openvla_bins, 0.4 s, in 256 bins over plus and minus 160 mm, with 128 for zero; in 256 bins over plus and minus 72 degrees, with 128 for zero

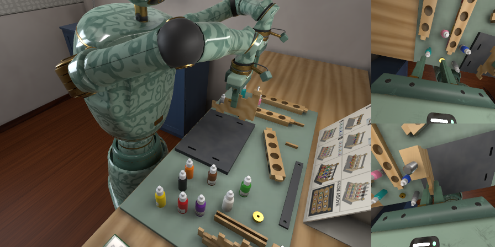R 174 -72 744, -2 78 62, -52 52 -68, 6. L 275 -226 866, -2 78 62, -52 53 -67, 36. Base. Camera 1347, 2 -78 -63

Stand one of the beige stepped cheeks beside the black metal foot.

129 129 147 128 128 128 0 128 128 128 128 128 128 85 128 128 128
